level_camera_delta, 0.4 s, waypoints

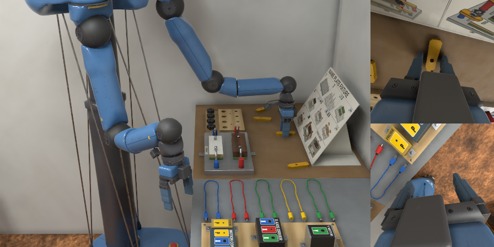R -47 826 1174, 9 99 -11, -59 -4 -81, 94. L 412 948 1834, 0 100 0, 1 0 -100, 42. Base. Camera 964, -1 44 90, 100 3 0

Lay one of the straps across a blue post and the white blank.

R500500500501500500500 L500500500500500500469 B500500500
